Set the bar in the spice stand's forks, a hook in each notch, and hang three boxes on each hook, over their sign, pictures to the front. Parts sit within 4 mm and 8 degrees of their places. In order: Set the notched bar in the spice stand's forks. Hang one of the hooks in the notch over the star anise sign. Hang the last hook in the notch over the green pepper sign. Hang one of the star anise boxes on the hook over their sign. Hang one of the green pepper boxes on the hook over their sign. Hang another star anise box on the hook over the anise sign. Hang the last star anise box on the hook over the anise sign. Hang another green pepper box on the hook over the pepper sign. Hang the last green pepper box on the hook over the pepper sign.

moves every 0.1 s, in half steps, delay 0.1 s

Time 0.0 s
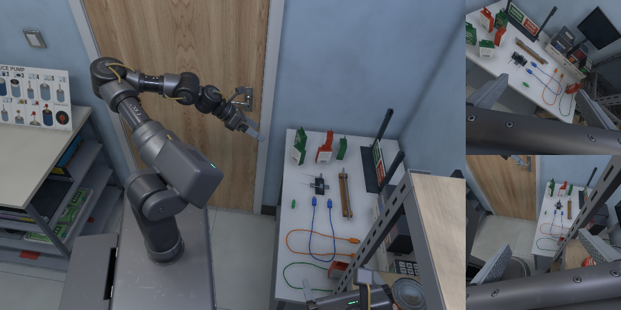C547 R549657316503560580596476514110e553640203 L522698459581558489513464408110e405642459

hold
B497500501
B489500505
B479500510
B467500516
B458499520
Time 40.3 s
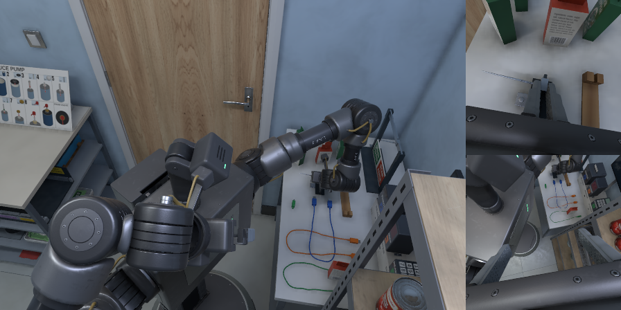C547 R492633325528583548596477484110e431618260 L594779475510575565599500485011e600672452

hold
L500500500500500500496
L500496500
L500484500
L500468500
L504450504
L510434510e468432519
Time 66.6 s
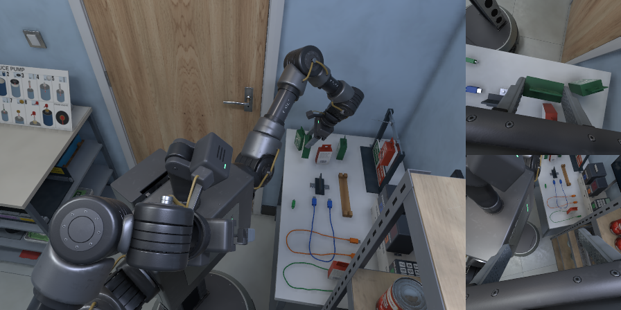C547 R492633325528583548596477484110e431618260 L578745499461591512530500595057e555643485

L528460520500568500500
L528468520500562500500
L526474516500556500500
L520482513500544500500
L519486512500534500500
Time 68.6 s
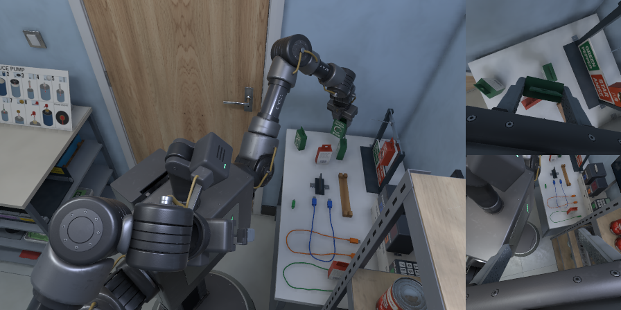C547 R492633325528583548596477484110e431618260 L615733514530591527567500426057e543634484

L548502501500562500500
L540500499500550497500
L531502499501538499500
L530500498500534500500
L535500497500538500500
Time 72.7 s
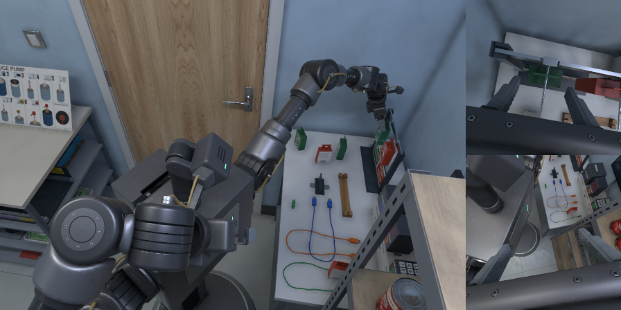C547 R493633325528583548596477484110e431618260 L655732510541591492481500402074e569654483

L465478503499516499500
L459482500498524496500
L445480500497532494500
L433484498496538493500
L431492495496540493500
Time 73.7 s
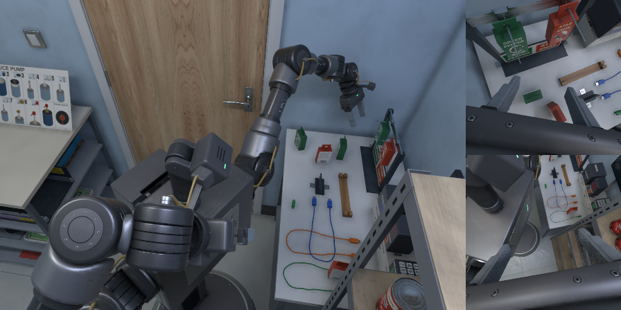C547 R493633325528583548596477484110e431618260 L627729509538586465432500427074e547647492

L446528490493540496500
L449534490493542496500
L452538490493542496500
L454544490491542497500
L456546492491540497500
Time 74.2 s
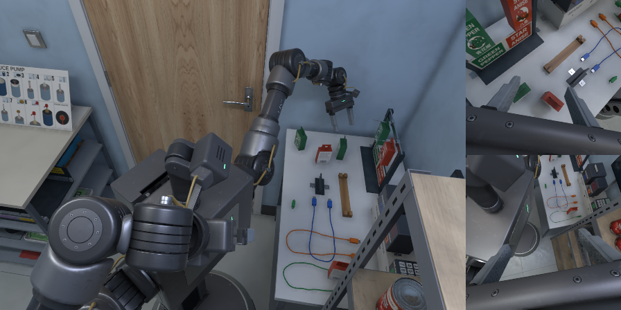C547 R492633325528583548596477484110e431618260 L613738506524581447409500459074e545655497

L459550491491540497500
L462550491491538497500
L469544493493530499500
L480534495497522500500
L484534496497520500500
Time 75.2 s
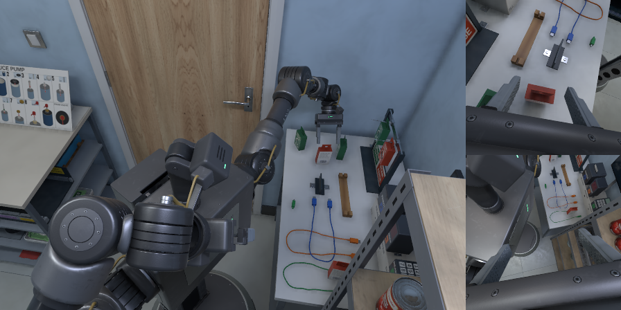C547 R493633325528583548596477484110e431618260 L602757504500576434400500500074e553671500

hold
hold
hold
L499522501
L497546503
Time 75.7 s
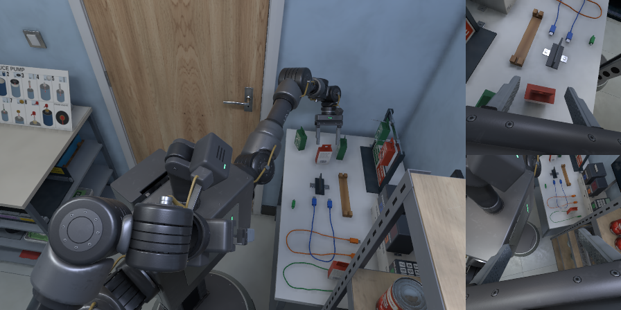C547 R492633325528583548596477484110e431618260 L602758504500575434400500501074e554672500

L499568501
L500574500
L500562500
L500542500
L499520501
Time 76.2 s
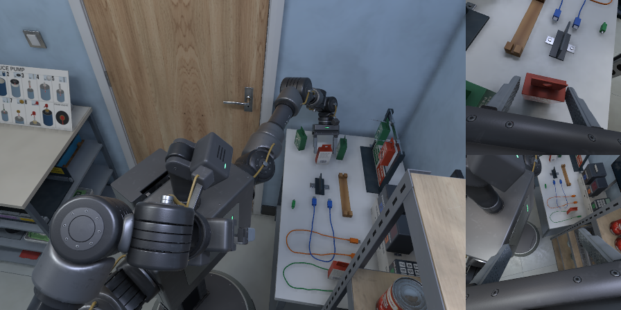C547 R493633326528583548596477484110e431618260 L602773504500575434400500501074e556683501

L499508499
hold
L500500500501500499497
hold
L500498500500500500500
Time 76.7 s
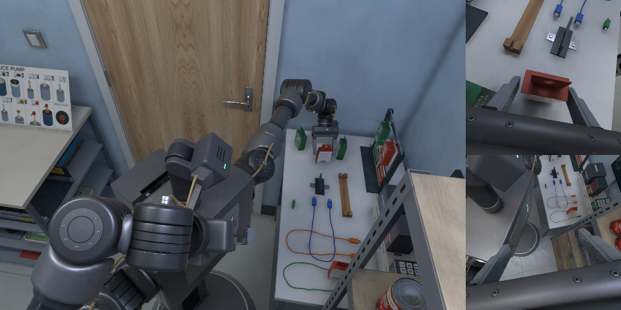C547 R492633325528583548596477484110e431618260 L602775504500576435400500500072e557685501

L499498499500500500497
hold
L500500500500500500497
hold
L500500500500500500497
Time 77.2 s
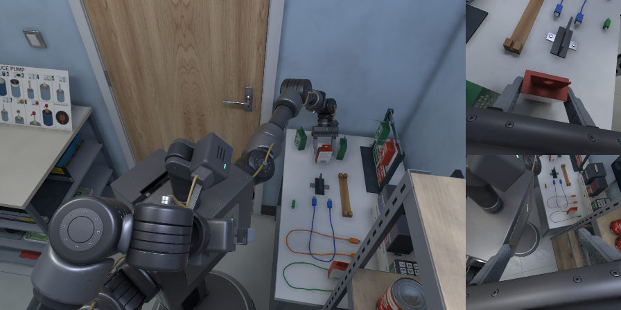C547 R492633325528583548596477484110e431618260 L602775504500576435400500500065e557685501

hold
L499498499500500500497
hold
L500500500500500500497
hold
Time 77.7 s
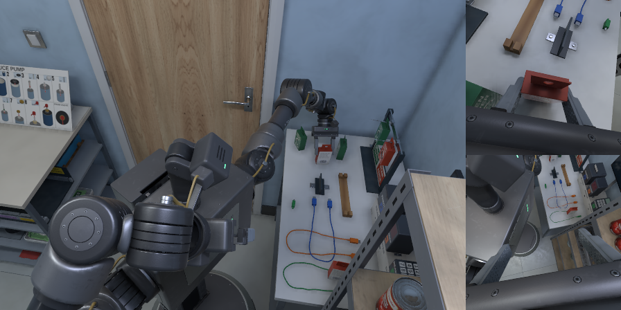C547 R492633325528583548596477484110e431618260 L602775504500576435400500500058e557685501

L500500500500500500497
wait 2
L500498500
L501482499500498500500
L501464499500494500500
L504452496500484500500
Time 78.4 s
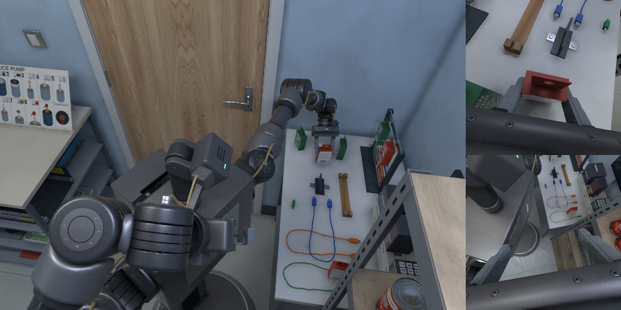C547 R493633325528583548596477484110e431618260 L602774504500576434400500500057e557684501

L507446493500474500500
L511446485500466500500
L515446481500462500500
L519450477500460500500
L522454477500460500500
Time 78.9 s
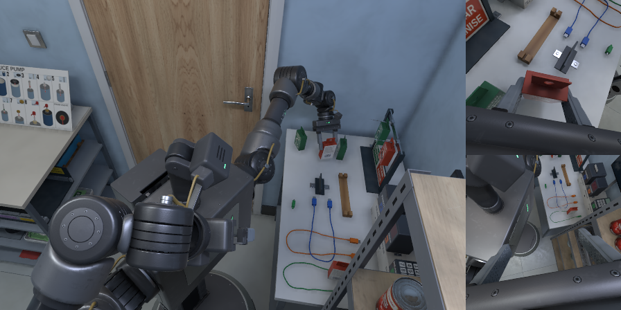C547 R492633325528583548596477484110e431618260 L604762502514576436402500478057e549670501

L522460477499460499500
L522464477499460499500e451464503
L525466477499460499500
L525468477500460500500
L526470475500460500500
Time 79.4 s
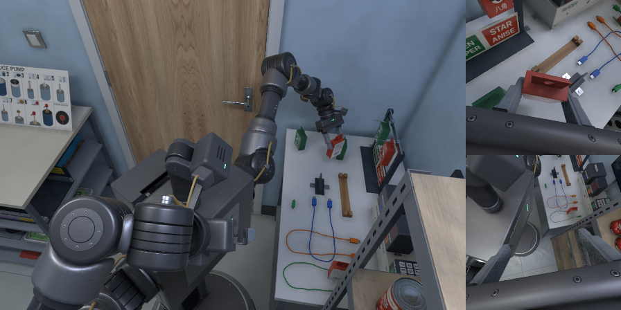C547 R492633325528583548596477484110e431618260 L610752496536575445416500446057e537659501

L526472475500460500500
L529474475500460500500
L530476476500460500500
L533476476500460500500
L535478478500460500500
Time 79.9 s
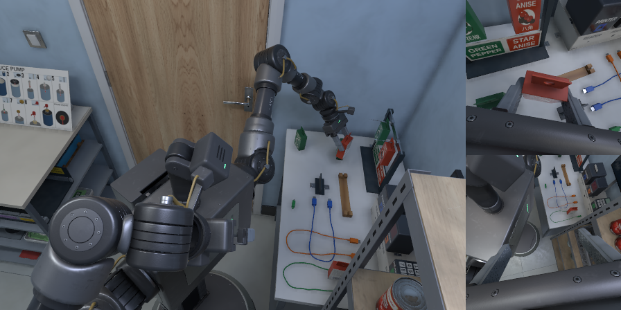C547 R492633325528583548596477484110e431618260 L618745489554576462442500418057e531651499

L537480478500462500500
L538484480500466500500
L531488485499474499500
L524492489499480499500
L528494491500480500500
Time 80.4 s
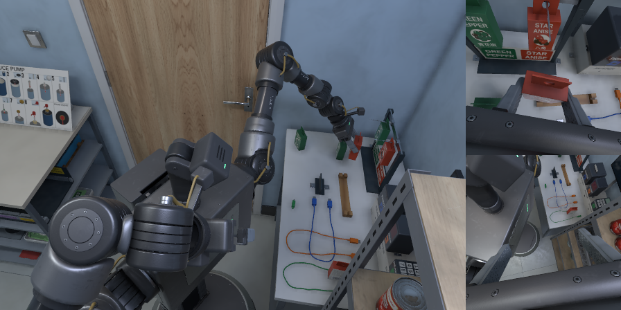C547 R492633325528583548596477484110e431618260 L626741485562575478467500406057e533648497

L534494490500478500500
L535494489500480500500
L529496492500484500500
L518498495501490499500
L506498500
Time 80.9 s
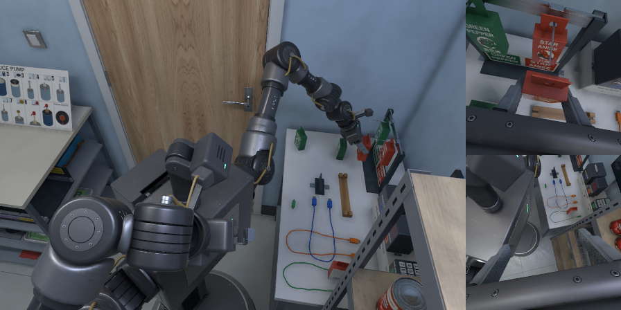C547 R493633325528583548596477484110e431618260 L634739483565575488483500401057e539648495

hold
L499498501500500500500
hold
L506500500
L517498499
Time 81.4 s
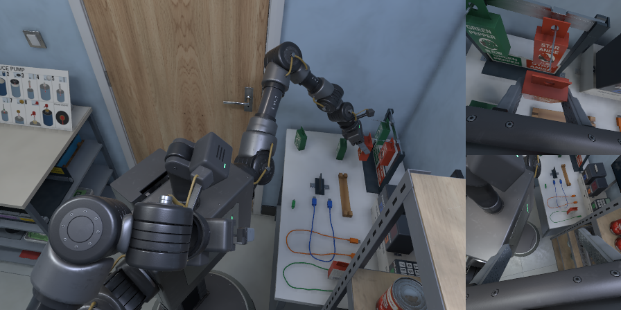C547 R492633325528583548596477484110e431618260 L634739483565575490485500401057e540648495

L528500499499502501500
L535504497
L542508496
L549508491
L546508491
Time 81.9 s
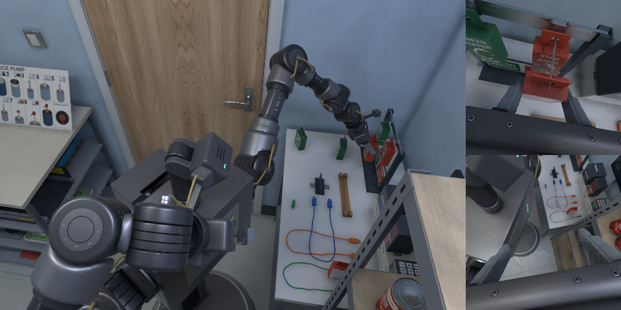C547 R492633325528583548596477484110e431618260 L641740482564576489484499401057e545650494

L537508493
L520504497
L507502498
hold
hold
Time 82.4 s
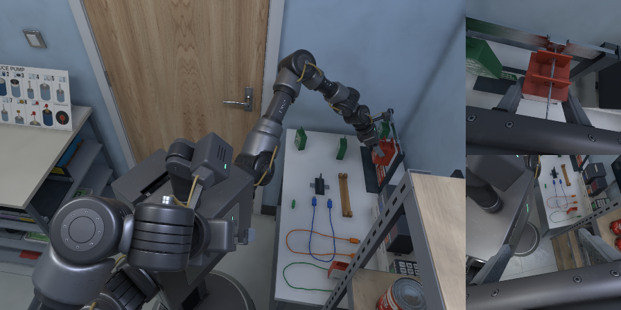C547 R493633325528583548596477484110e431618260 L649742481564576489484499401057e552654494

hold
L501500499500500500517
hold
hold
hold
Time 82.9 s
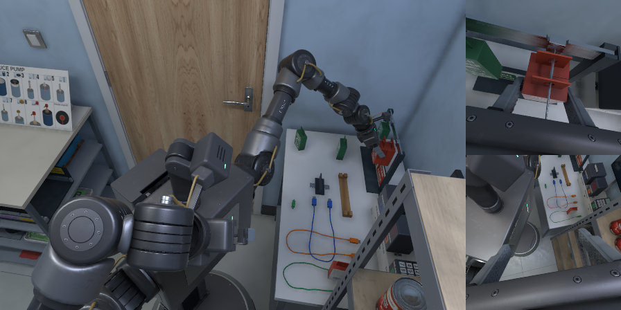C547 R493633325528583548596477484110e431618260 L649742481564576489484499401071e552654494

L496496502
L480486503
L462474505
L451468503501504499500
L448468497501508499500
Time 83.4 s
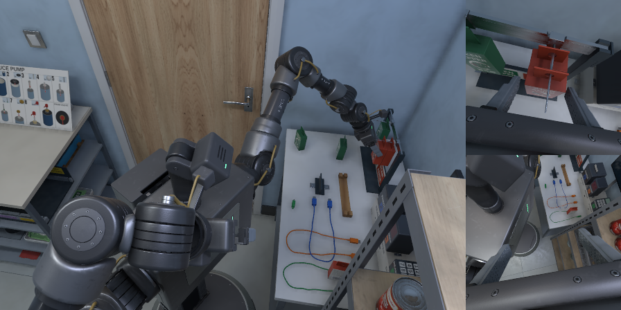C547 R493633325528583548596477484110e431618260 L645739482565576489484500401074e548651494

L450472492500512497500
L453478483499516499500
L445484459497524497500
L433488437498532496500
L431496419497538494500
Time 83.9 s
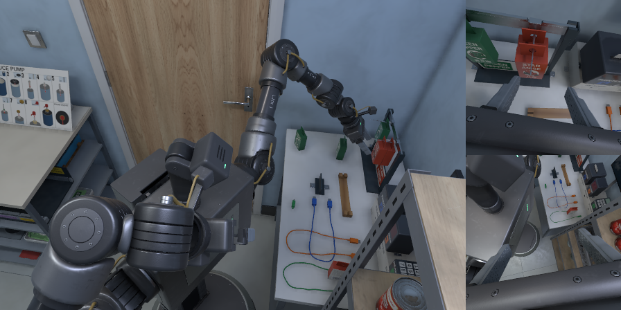C547 R493633325528583548596477484110e431618260 L632733476564574479470500405074e536645494

L438504409497542494500
L450512407497542494500
L459516409497542494500
L465520412496542496500
L465522415496542496500
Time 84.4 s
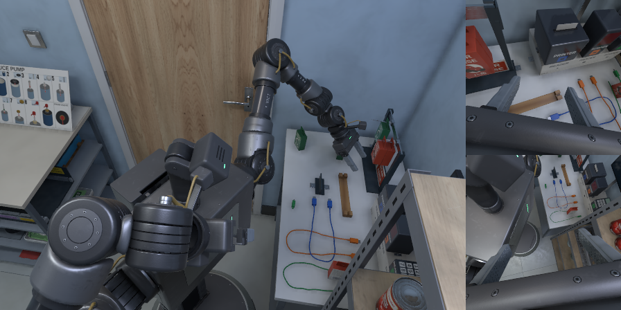C547 R492633325528583548596477484110e431618260 L618735454557570457439501421074e530646496

L466524413493542496500
L466524413493540496500
L467526415494540497500
L470526417494542497500
L472528416494542497500
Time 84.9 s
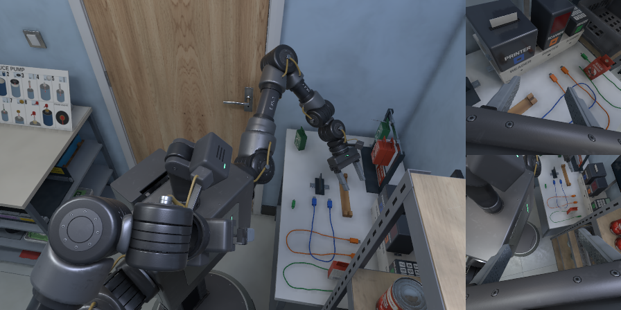C547 R492633325528583548596477484110e431618260 L610741433540566436415500447074e537653499

L472528416494542497500
L470530417494540497500
L470532415493542499500
L472536413493542499500
L472536413493540499500
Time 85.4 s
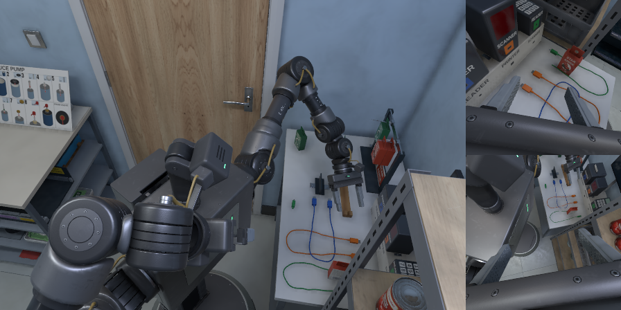C547 R492633325528583548596477484110e431618260 L602749409513561422401500484074e556666497

L475536422494536500500
L478530433494530500500
L483524448497522500500
L484520458497516500500
L484526450497518500500
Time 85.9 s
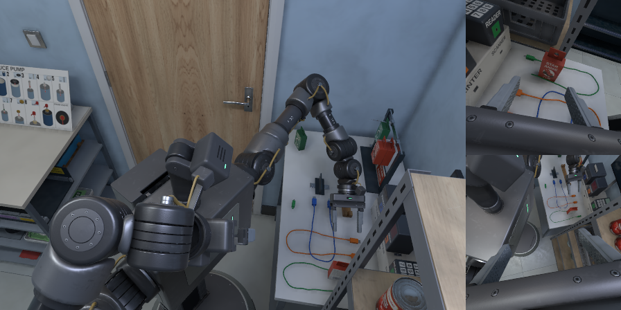C547 R493633325528583548596477484110e431618260 L598756394494558419400500507074e568678493

L480536437497524500500
L481536438497522500500
L487528452497516500500
L492514476
L494504492500504500500
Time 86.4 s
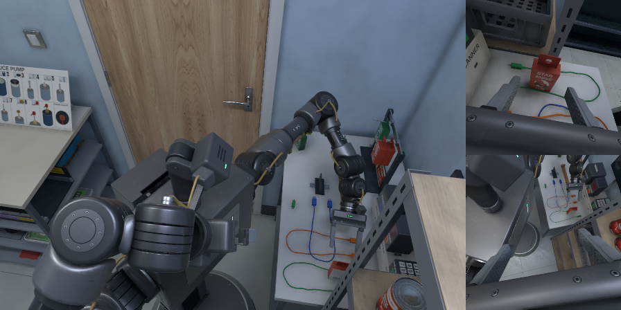C547 R493633325528583548596477484110e431618260 L594764381481556419403500523074e579694486

hold
L500498500
hold
L500506492
L494518475500498500500
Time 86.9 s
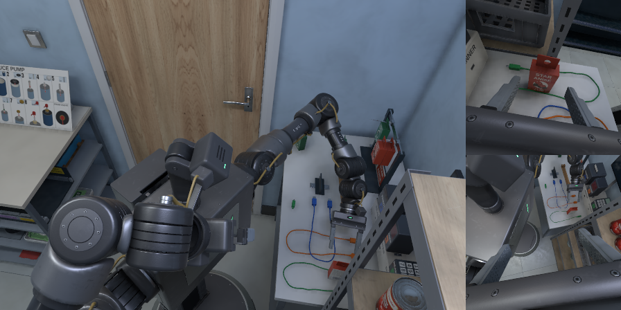C547 R493633325528583548596477484110e431618260 L594764380480556420403500524074e579695486

L487532455
L484540441
L487538444
L489530457
L494518475
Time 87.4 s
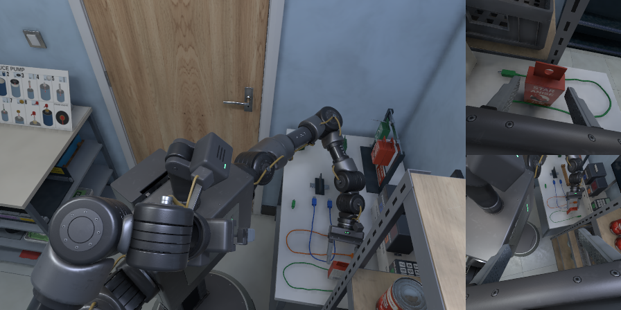C547 R493633325528583548596477484110e431618260 L591772369481556419403500523074e584705480

hold
hold
hold
L500500500500500500497
hold
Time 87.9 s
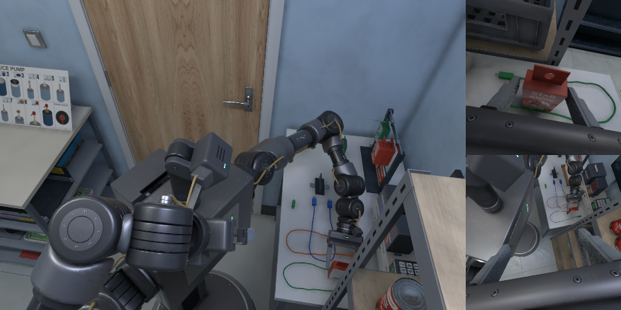C547 R492633325528583548596477484110e431618260 L590774367481556419403500523074e585709478

hold
L500500500500500500497
hold
L500500500500500500497
hold
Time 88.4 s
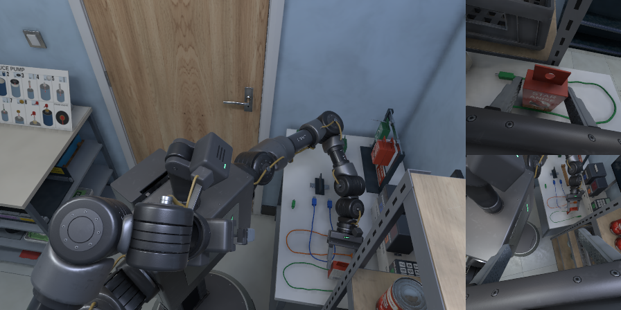C547 R492633325528583548596477484110e431618260 L590774367481556419403500523065e585709478

L500498500500500500497
hold
L500498500500500500497
hold
L500500500500500500497
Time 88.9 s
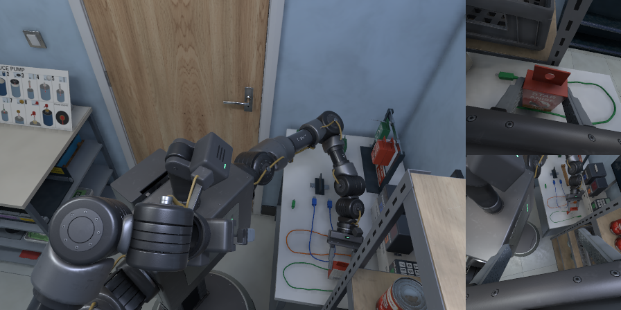C547 R492633325528583548596477484110e431618260 L590773367481556419403500523059e585709478

hold
L500500500500500500497
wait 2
L500490503
L500470506500496500500
L506450522500490500500
L514438549500480500500
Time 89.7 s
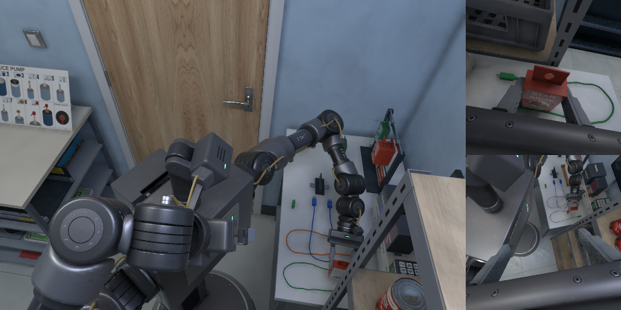C547 R493633325528583548596477484110e431618260 L590771368482556419402500522057e585707479

L521436577500470500500
L524444594499464499500
L529454601499462499500e428388548
L532464601500460500500
L530470597499460501500
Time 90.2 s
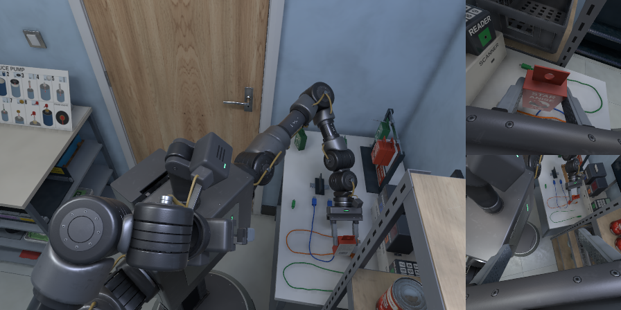C547 R492633325528583548596477484110e431618260 L596756389505556417400500494057e568678493

L530474594499460501500
L528476592500460500500
L530476591500460500500
L528478590500460500500
L530480588500460500500
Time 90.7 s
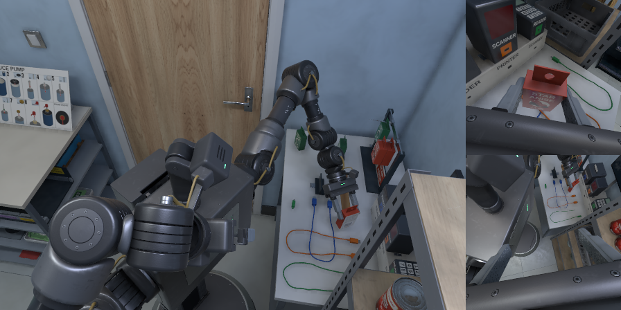C547 R492633325528583548596477484110e431618260 L603751410530556423407500463057e555664496

L530482588500460500500
L530482591500460500500
L530484591500460500500
L531484592501458499500
L531484592501458499500
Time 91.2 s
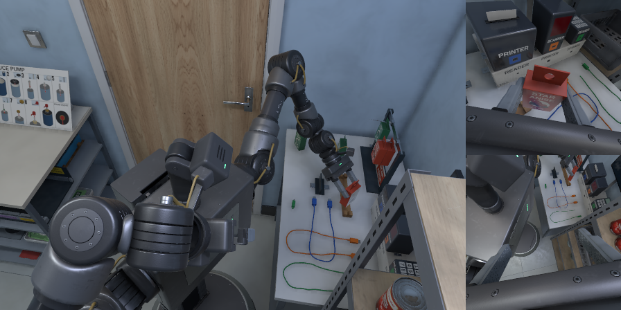C547 R492633325528583548596477484110e431618260 L611745435557556440427500431057e541655498

L534482595500460500500
L536484599500460500500
L539484602500460500500
L540484601500460500500
L543484600500462500500
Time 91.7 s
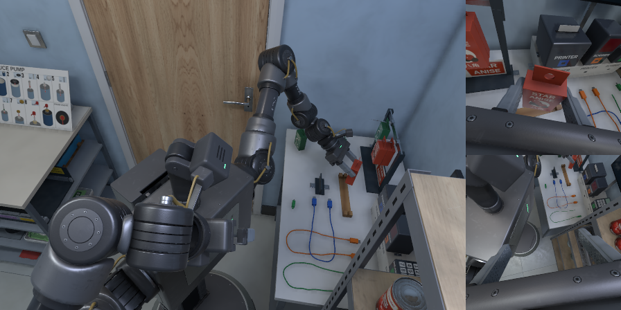C547 R492633325528583548596477484110e431618260 L619741459574556463455500411057e534651498

L540486586501468499500
L532490563501476499500
L530492544500482500500
L534492540500484500500
L537494537501486501500
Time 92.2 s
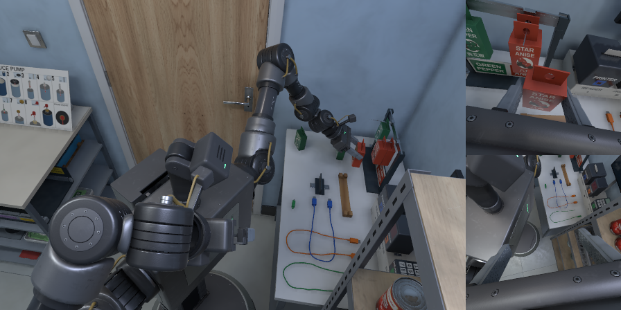C547 R492633325528583548596477484110e431618260 L627739476580556479475500403057e534650498

L539496531500486500500
L530496520500490500500
L516498509
hold
hold
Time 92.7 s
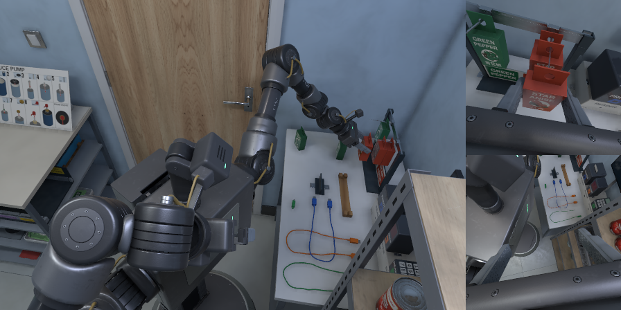C547 R493633325528583548596477484110e431618260 L635738483582556487485500401057e538650497

hold
hold
hold
L510498498
L518498498
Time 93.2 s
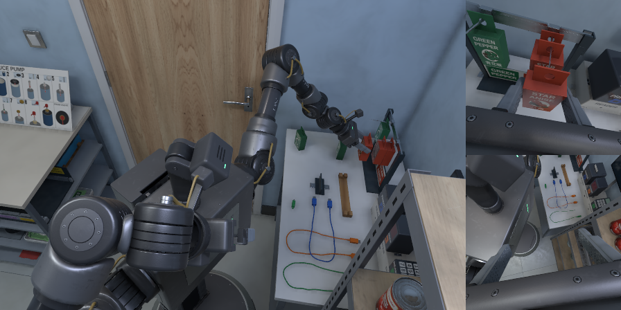C547 R493633325528583548596477484110e431618260 L635738483582556487485500401057e538650497

L527500498
L528504496
L524508495
L520508497
L510506498
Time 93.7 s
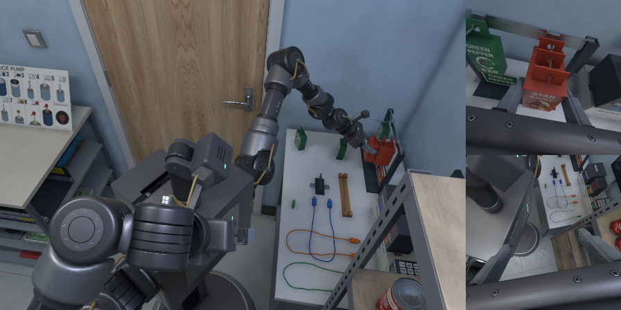C547 R493633325528583548596477484110e431618260 L641739482582556487484500401057e543653497

hold
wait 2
L500498500
L500498500500500500517
hold
hold
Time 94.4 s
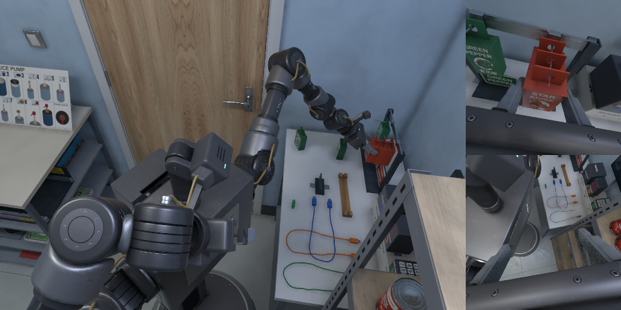C547 R493633325528583548596477484110e431618260 L642739482582556487485500401062e544653497

hold
L497500500
L482494502
L463488507
L449484510500498500500
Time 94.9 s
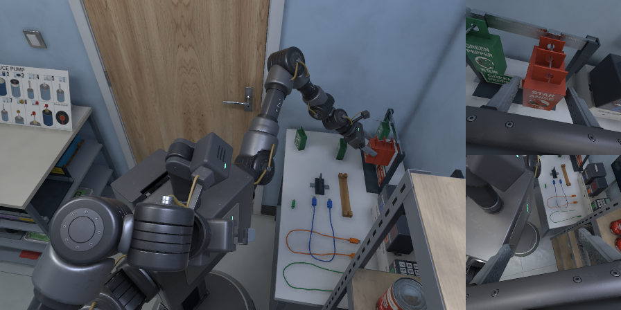C547 R493633325528583548596477484110e431618260 L640739482582556487485500401074e543652497

L445484512501498501500
L452488510501498501500
L458494513500496503500
L446500523500492506500
L425504536502490507500
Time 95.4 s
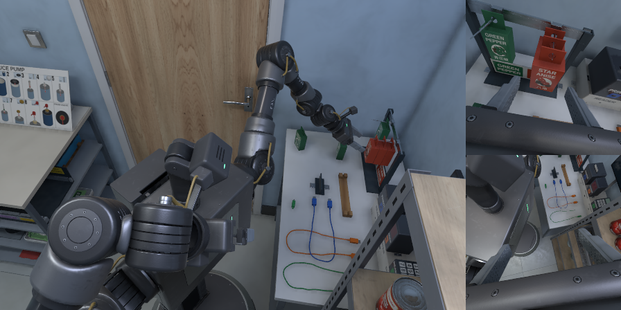C547 R492633325528583548596477484110e431618260 L628736485581557490487500401074e533647496

L407506547500486508500
L398510553500484508500
L397518557500482511500
L401524558500482511500e468478487
L406530560499482513500e504470479
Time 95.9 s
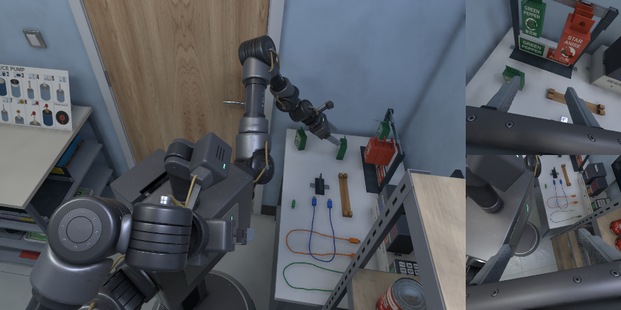C547 R492633325528583548596477484110e431618260 L602739499577564502502500400074e517641494

L407532564499480513500e529472478
L409534565499480513500e542486484
L410536567498482511500e542500496
L412542568499482510500e520518511
L420546565499484510500
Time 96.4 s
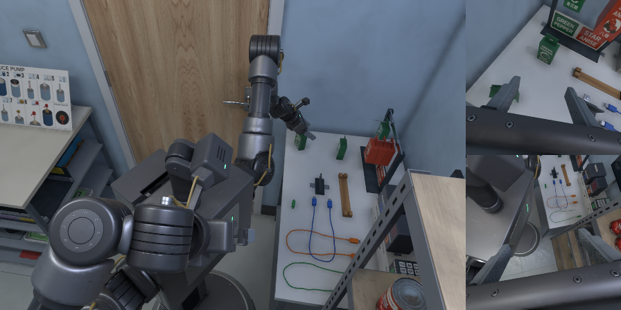C547 R492633325528583548596477484110e431618260 L581747513570571511516500401074e524637491

L440544556499486507500
L458540545499490507500
L476534532499494504500
L488530524500496503500
L498532520500496503500
